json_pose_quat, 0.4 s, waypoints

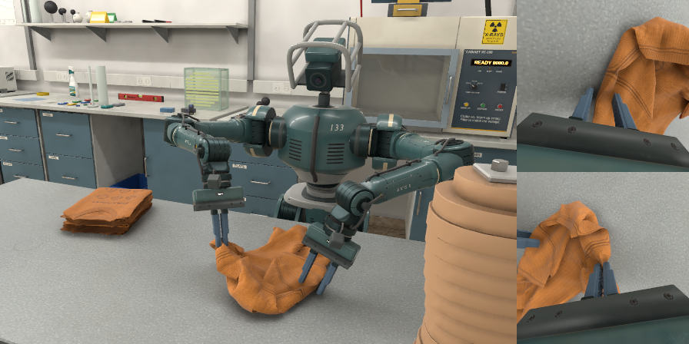R 595 -114 890, 31 22 -92, 58 -82 0, 4. L 582 96 823, 20 -32 -93, -20 -94 28, 35. Base. Camera 1321 219 1302, -90 -31 -29, -33 94 2
{"right": {"position": [0.595, -0.114, 0.890], "rotation": [0.060, -0.935, -0.297, -0.186], "gripper": 0.004}, "left": {"position": [0.582, 0.096, 0.823], "rotation": [0.154, 0.977, -0.086, 0.117], "gripper": 0.035}, "base": [0.000, 0.000, 0.000]}

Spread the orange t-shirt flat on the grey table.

{"right": {"position": [0.595, -0.113, 0.890], "rotation": [0.060, -0.935, -0.295, -0.187], "gripper": 0.000}, "left": {"position": [0.582, 0.094, 0.820], "rotation": [0.103, 0.983, -0.093, 0.122]}}
